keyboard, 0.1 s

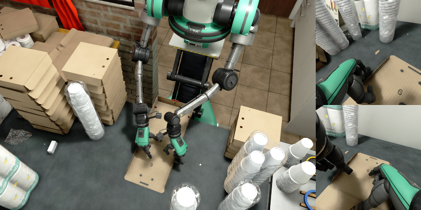R -43 1163 509, 42 89 -16, -34 -1 -94, 60, tips 13 -7 123, 14 92 127, 6 44 74, -10 40 66, -21 39 60. L 46 1149 450, -35 92 -17, -73 -16 66, 24, tips 16 -20 106, 16 -74 108, 6 -44 74, -10 -40 66, -21 -39 60. Base. Camera 1192, -1 83 55, 100 2 0

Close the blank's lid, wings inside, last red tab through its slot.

R> d10 r2 w19 l1 z9 index 0 2 -1 L> s3 k1
